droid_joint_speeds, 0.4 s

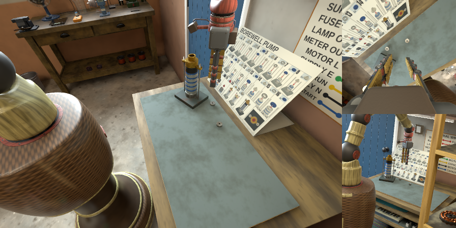R joints 22 21 24 82 1 51 30, 614 -230 213, 1 0 -100, -79 -61 -1, 43. Torso joints 299. Base. Camera 218 -561 555, 36 59 -72, 81 -58 -8

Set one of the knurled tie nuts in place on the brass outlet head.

[0.18, 0.29, 0.09, -0.14, -0.01, -0.24, -0.13, 0.68, 0.000, 0.000, 0.000, 0.000]
